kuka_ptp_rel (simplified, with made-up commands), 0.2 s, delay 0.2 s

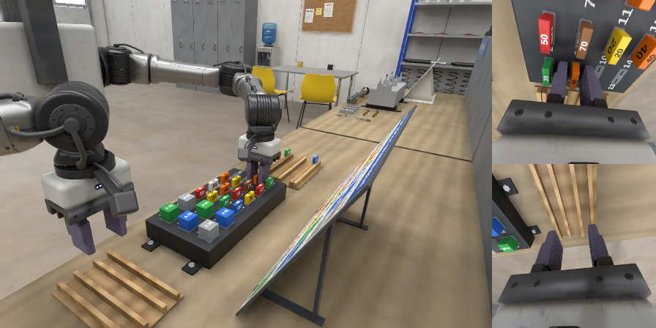R joints 86 38 -81 93 87 -97 55, 564 -197 134, 0 0 -100, 0 -100 0, 40. L joints 84 40 -89 89 85 -87 -40, 580 225 64, 0 0 -100, -100 -1 0, 22. Torso joints 281. Base. Camera 928 -386 409, -49 77 -41, 84 55 3

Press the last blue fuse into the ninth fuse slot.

R: PTP_REL {A1 -0.02, A2 0.03, A3 0.00, A4 0.11, A5 0.02, A6 0.00, A7 0.08}
L: PTP_REL {A1 0.73, A2 1.94, A3 0.82, A4 -1.11, A5 0.68, A6 -1.14, A7 -3.11}
